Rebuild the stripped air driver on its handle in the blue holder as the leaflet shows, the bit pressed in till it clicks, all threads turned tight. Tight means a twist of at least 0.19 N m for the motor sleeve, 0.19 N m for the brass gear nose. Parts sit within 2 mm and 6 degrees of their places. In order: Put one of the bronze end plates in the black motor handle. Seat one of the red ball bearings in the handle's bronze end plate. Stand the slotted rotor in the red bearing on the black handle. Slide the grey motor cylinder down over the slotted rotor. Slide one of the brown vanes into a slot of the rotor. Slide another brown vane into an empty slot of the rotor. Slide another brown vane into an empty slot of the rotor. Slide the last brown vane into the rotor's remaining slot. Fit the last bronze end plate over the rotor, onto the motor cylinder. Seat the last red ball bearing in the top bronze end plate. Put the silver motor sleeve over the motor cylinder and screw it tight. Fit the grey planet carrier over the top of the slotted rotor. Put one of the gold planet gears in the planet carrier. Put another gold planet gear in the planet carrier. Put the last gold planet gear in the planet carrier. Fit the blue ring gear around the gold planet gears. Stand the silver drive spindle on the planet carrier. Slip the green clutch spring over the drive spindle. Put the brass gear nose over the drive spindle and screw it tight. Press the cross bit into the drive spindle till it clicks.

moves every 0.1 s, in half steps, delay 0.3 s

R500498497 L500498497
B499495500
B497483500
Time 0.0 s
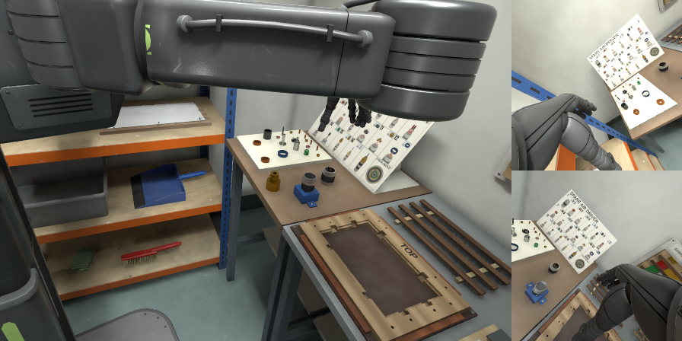C533 R553569409500600500584500553080t513490603i518589604m503590605r489590602l476588586e538513320 L473558501500600500415500447080t513510603i518411604m503410605r489410602l476412586e378523489

R499500494 B495467500
B492454500
L504492483 B491447500
B491447500
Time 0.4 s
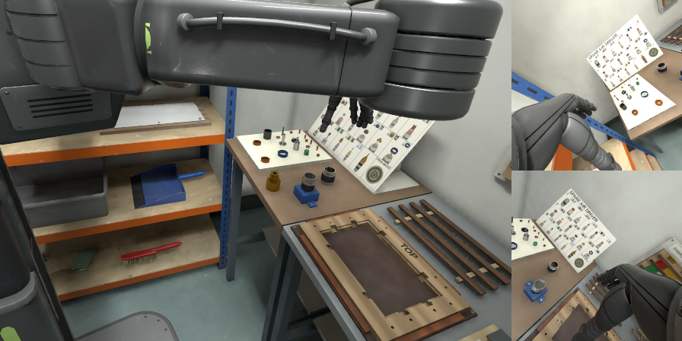C533 R554569406500600499584500554080t513490603i518589604m503590605r489590602l476588586e539513317 L474559499500600499415500447080t513510603i518411604m503410605r489410602l476412586e379523487

B492453501
B494465501
B497481500
hold
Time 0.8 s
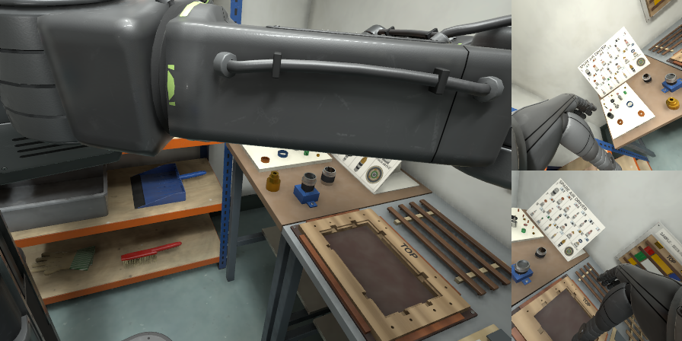C533 R563569385500600500585500553080t513490603i518589604m503590605r489590602l476588586e547513298 L483557478500600500415500447080t513510603i518411604m503410605r489410602l476412586e387523468

hold
hold
hold
hold
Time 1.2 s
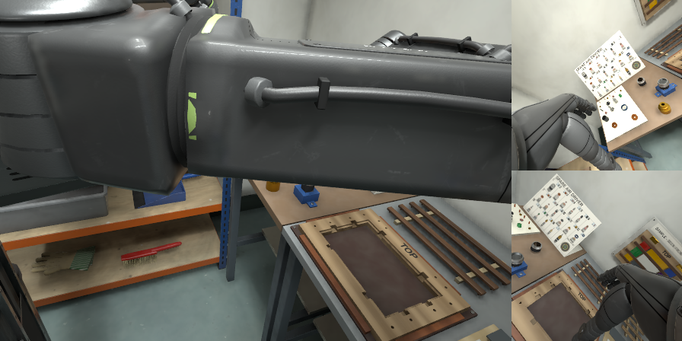C533 R566569377500600500584500554080t513490603i518589604m503590605r489590602l476588586e551513290 L486558470500600500415500447080t513510603i518411604m503410605r489410602l476412586e390523458

L502496491
hold
hold
hold
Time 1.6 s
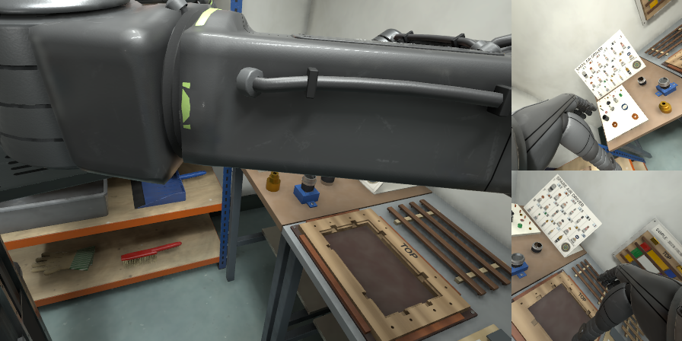C533 R566569378500600500584500554080t513490603i518589604m503590605r489590602l476588586e551513290 L486558470500600500415500447080t513510603i518411604m503410605r489410602l476412586e390523459

hold
hold
hold
R500494497 L500494497
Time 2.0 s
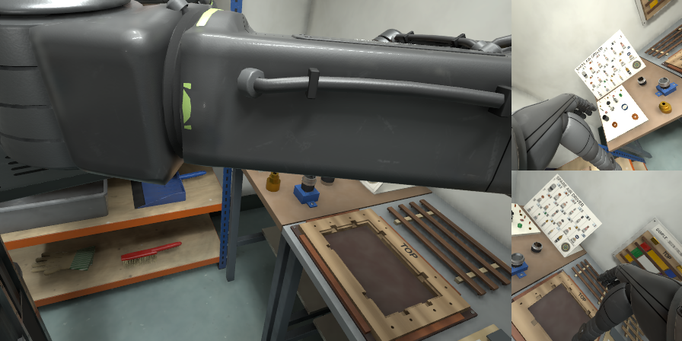C533 R566569378500600500584500554080t513490603i518589604m503590605r489590602l476588586e551513290 L486558471500600500415500447080t513510603i518411604m503410605r489410602l476412586e391523459

R500482497e500482503 L498480499e504486501
R498462499e500464503 L498462499e504468501
R497444497e500450500 L498444496e504452501
R497436497e500444500 L498436496e504448501
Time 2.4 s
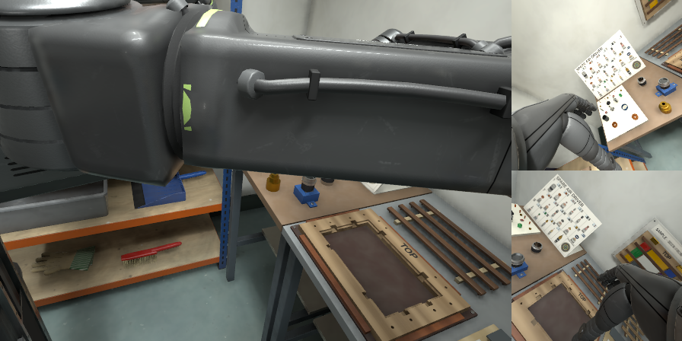C533 R566569378500600500584500554080t513490603i518589604m503590605r489590602l476588586e551513290 L486558471500600500415500447080t513510603i518411604m503410605r489410602l476412586e391523459

R498436496e500442500 L498434496e504446501
R500438497e500442503 L500438497e504446501
R500440497e500442503 L498442499e504444501
R500450497e500446503 L498450499e502446501
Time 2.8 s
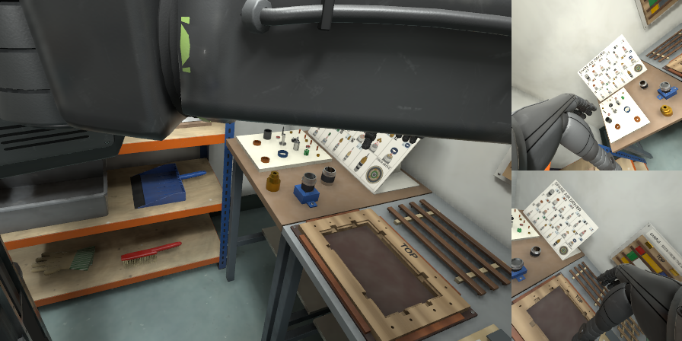C533 R566559378500600500584500554080t513490603i518589604m503590605r489590602l476588586e551506290 L486548471500600500415500447080t513510603i518411604m503410605r489410602l476412586e391516459

R500466497e500458503 L497464497e500456500
hold
hold
L500498497
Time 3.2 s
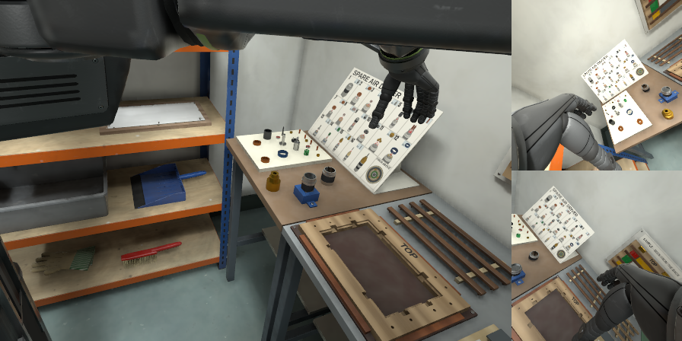C533 R566550378500600500584500554080t513490603i518589604m503590605r489590602l476588586e551496290 L486539471500600500415500447080t513510603i518411604m503410605r489410602l476412586e391506459

hold
hold
hold
L498500496
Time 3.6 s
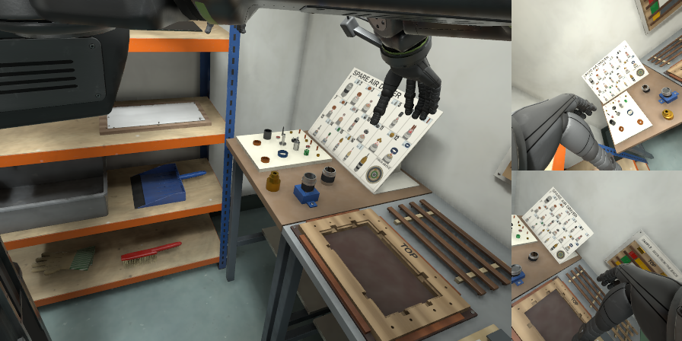C533 R566549378500600500584500554080t513490603i518589604m503590605r489590602l476588586e551493290 L486538471500600500415500447080t513510603i518411604m503410605r489410602l476412586e390503459

L497518500497498503500
L496570507488496514500
L490648512477492528500e534560503
R498498499 L469738503464488543500e546598494
L430816478456484559500e546632479
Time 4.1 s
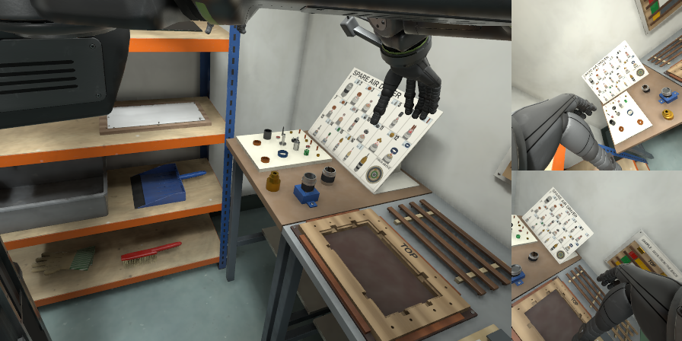C533 R566549378500600500584500554080t513490603i518589604m503590605r489590602l476588586e551493290 L486539471500600500416499446080t513510603i518411604m503410605r489410602l476412586e391503459

L375868434450484573500e539654457
L319876385450486581500e521660434
L278840345453492581500e504648417
L269772330461496572500e491624411
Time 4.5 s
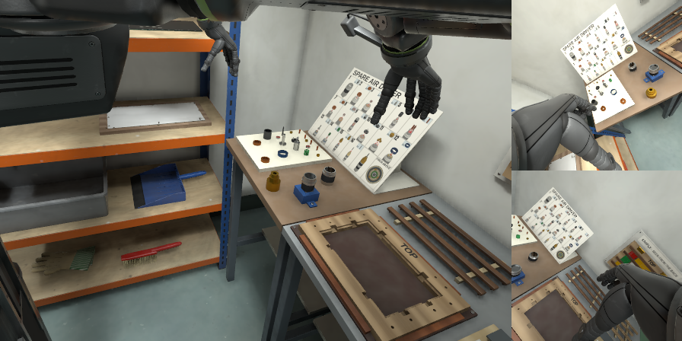C533 R566549378500600500584500554080t513490603i518589604m503590605r489590602l476588586e551493290 L483565472483597485420477444080t513510603i518411604m503410605r489410602l476412586e397517458

L301690349470498558500e486592420
L364610394482500537500
L431550445
L475516479499502507500
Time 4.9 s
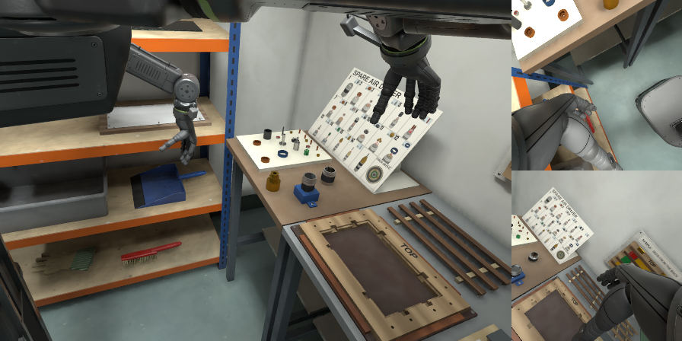C533 R566549378500600500584500554080t513490603i518589604m503590605r489590602l476588586e551493290 L448630449443568454449426455080t513510603i518411604m503410605r489410602l476412586e399541446

hold
hold
L498498499500500500500
hold
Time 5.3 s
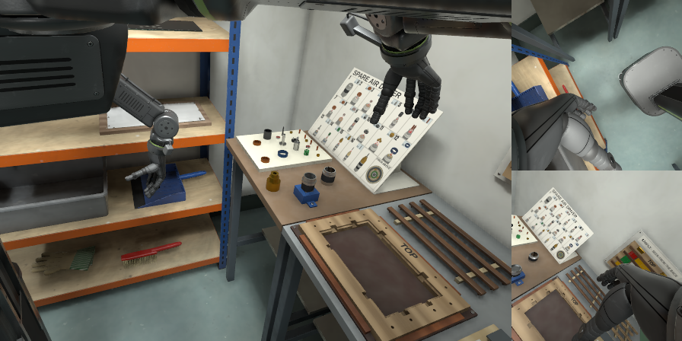C533 R566549378500600500584500554080t513490603i518589604m503590605r489590602l476588586e551493290 L430643436433554449462416462080t513510603i518411604m503410605r489410602l476412586e397548439

L500506497501500498500
L503530497505498494500e502522478
L499570492510496485500e501546452
L481614479518494479500e497568414
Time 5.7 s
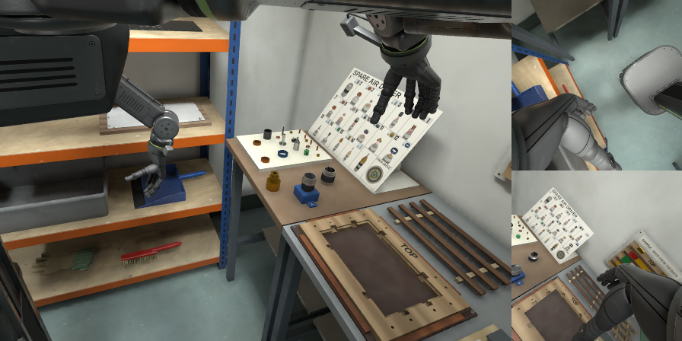C533 R566549378500600500584500554080t513490603i518589604m503590605r489590602l476588586e551493290 L430643436432553449462416462080t513510603i518411604m503410605r489410602l476412586e397548439

L439650451521492478500e491582377
L378670406523494485500e482582341
L309666348518496497500e473570318
L258638287508500509500e467550308
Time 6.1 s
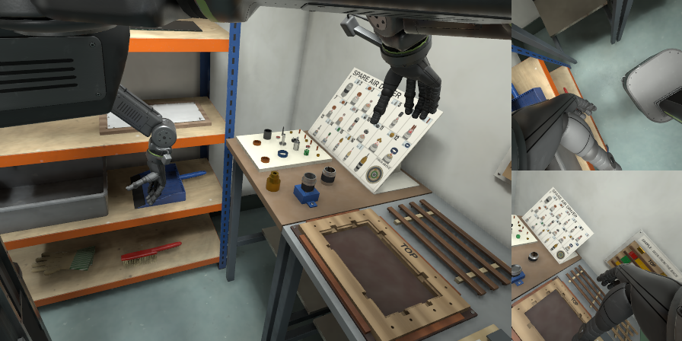C533 R566549378500600500584500554080t513490603i518589604m503590605r489590602l476588586e551493290 L431653435437560450458420457080t513510603i518411604m503410605r489410602l476412586e397555433

L242592245499504517500e467526316
L268546241492506519500e472508343
L326512287490506515500e480498384
L397498367492504509500
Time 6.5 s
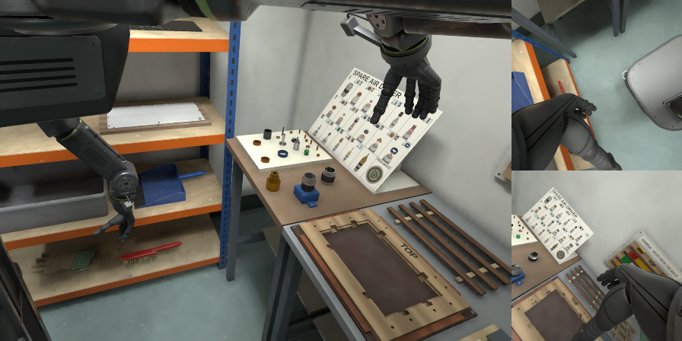C533 R566549378500600500584500554080t513490603i518589604m503590605r489590602l476588586e551493290 L411678420442567454455426449080t513510603i518411604m503410605r489410602l476412586e394567405

L455496439
hold
hold
L498500499
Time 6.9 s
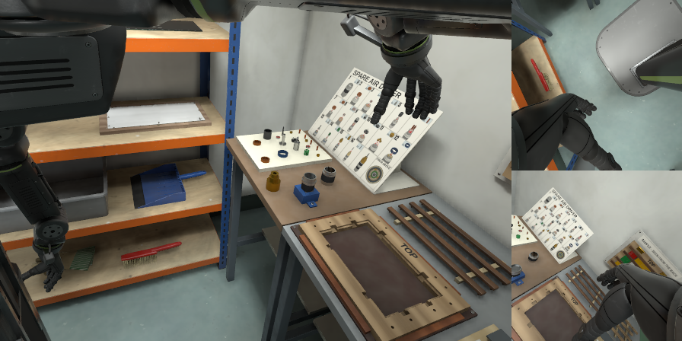C533 R566549377500600500584500554080t513490603i518589604m503590605r489590602l476588586e551493290 L373686378435559452462420454080t513510603i518411604m503410605r489410602l476412586e390568384

hold
hold
hold
R497500500
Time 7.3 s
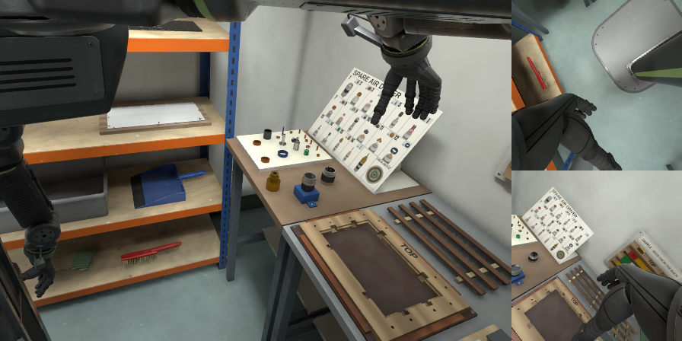C533 R566549378500600500584500554080t513490603i518589604m503590605r489590602l476588586e551493290 L371686376434558452462419454080t513510603i518411604m503410605r489410602l476412586e390568382

R494504500502498501500
R487512503502496504500e500522497
R481520505504492508500e498536496
R474530507505488512500e498552490
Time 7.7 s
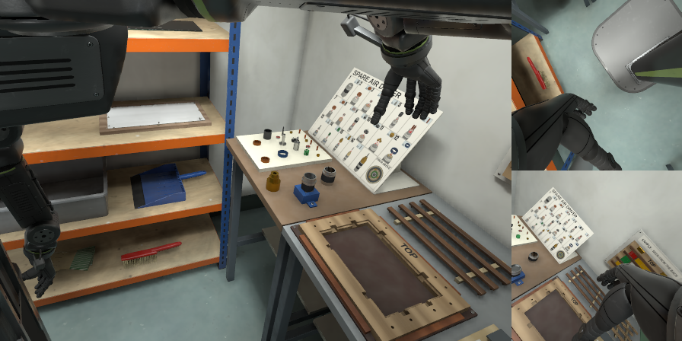C533 R566549378500600500584500554080t513490603i518589604m503590605r489590602l476588586e551493290 L371686376434558452462419454080t513510603i518411604m503410605r489410602l476412586e390568382

R470538508508486515500e496560486
R466546506510484516500e491574479
R465550502513482519500e485584474
R464554496516482518500e477594468
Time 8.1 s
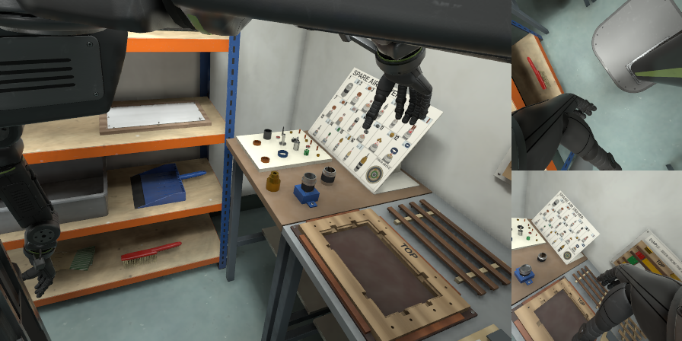C533 R563553379495600502581503558080t513490603i518589604m503590605r489590602l476588586e551498289 L371686376434558452462419454080t513510603i518411604m503410605r489410602l476412586e390568382

R468558489517484520500e469596459
R474562478517486517500e460598451
R480564465517490514500e451596443
R489568451518494510500e440594434
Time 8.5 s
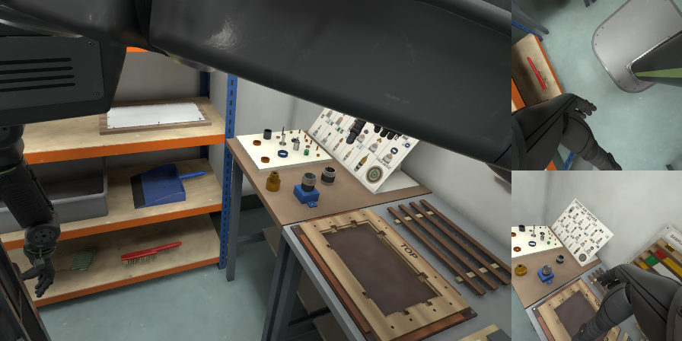C533 R557561380484598508575507566080t513490603i518589604m503590605r489590602l476588586e549511286 L371686376434558452462419454080t513510603i518411604m503410605r489410602l476412586e390568382

R496570436516496506500e431586427
R504572420512498502500e423574420
R507574404507500498500e417562418
R510576391504504493500e414548415
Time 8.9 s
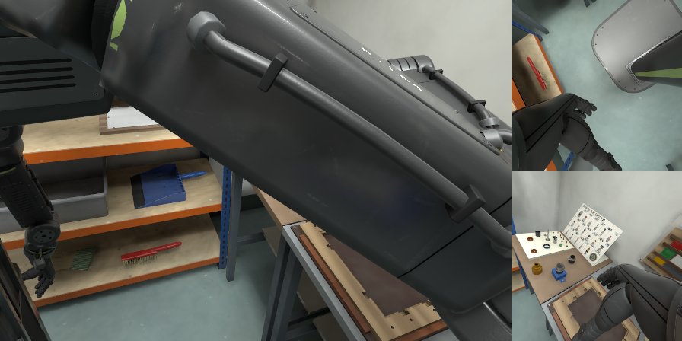C533 R554572374475595516570506571080t513490603i518589604m503590605r489590602l476588586e541528277 L371686376434558452462419454080t513510603i518411604m503410605r489410602l476412586e390568382

R512574380501504490500e412534416
R513568373496504486500e415518418
R511560368490502484500e419506422
R511554368486502483500e426494430
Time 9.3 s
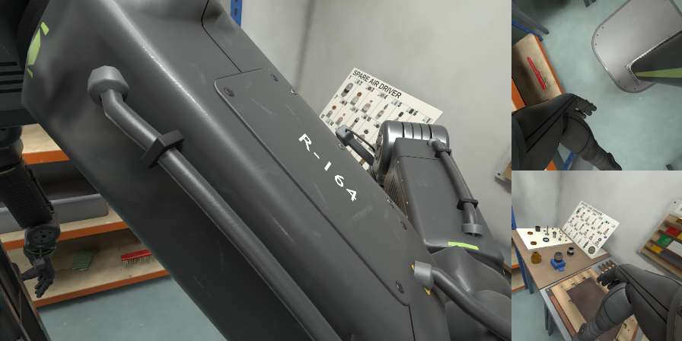C533 R555585359476595521570502571080t513490603i518589604m503590605r489590602l476588586e528539263 L371686376434558452462419454080t513510603i518411604m503410605r489410602l476412586e390568382

R509546371483500483500e433486436
R508536379481498482500e441480443
R504528389481496482500e449476449
R503520403482496485500e457476458
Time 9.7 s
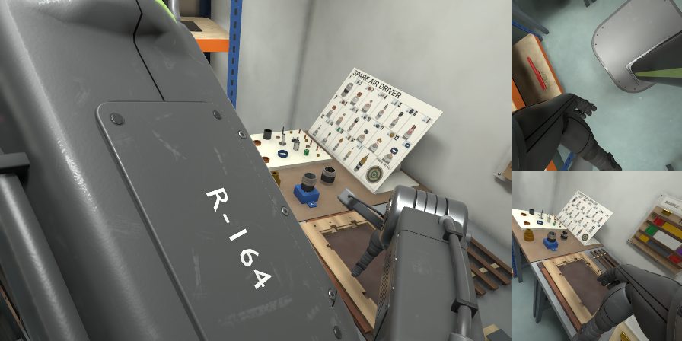C533 R558594339484597518571499571080t513490603i518589604m503590605r489590602l476588586e514541249 L371686376434558452462419454080t513510603i518411604m503410605r489410602l476412586e390568382

R501514418483496486500e466476466
R501510433485496490500e475480474
R500508450488496493500e481484482
R501504467491498495500
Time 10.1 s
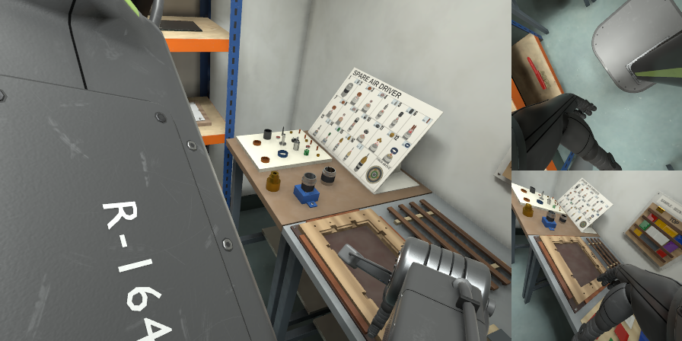C533 R559599319494599508570498572080t513490603i518589604m503590605r489590602l476588586e504537240 L371686376434558452462419454080t513510603i518411604m503410605r489410602l476412586e390568382

hold
R500500494
hold
hold
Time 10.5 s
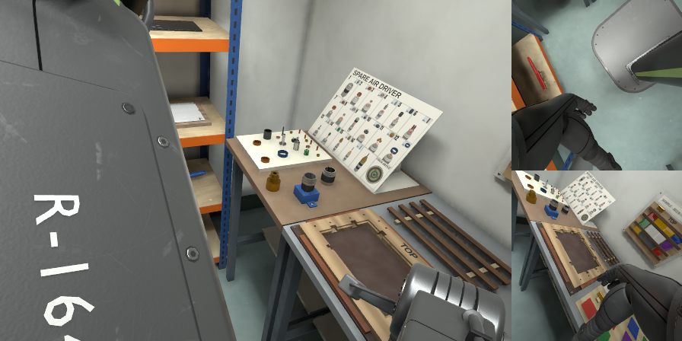C533 R560601308500600501568500573080t513490603i518589604m503590605r489590602l476588586e501533236 L371686376434558452462420454080t513510603i518411604m503410605r489410602l476412586e390568382

hold
hold
hold
R499498504
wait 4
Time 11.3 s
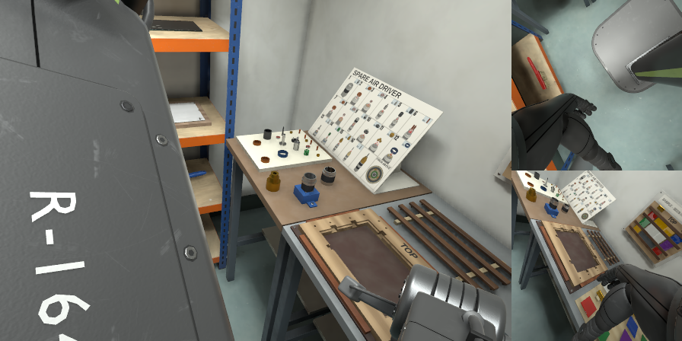C533 R560601308500600500568500573080t513490603i518589604m503590605r489590602l476588586e500533236 L371686376434558452462419454080t513510603i518411604m503410605r489410602l476412586e390568383

B503502502
B510506508
B518511516
B527516524
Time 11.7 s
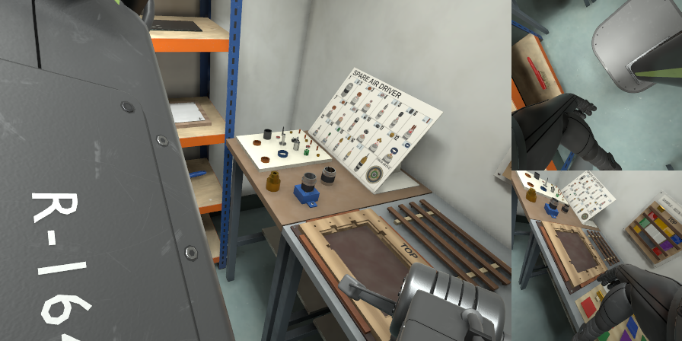C533 R560600308500600500568500573080t513490603i518589604m503590605r489590602l476588586e500533236 L371686376434558452462419454080t513510603i518411604m503410605r489410602l476412586e390568383

B536521530
B543526536
B548530541
B553533546
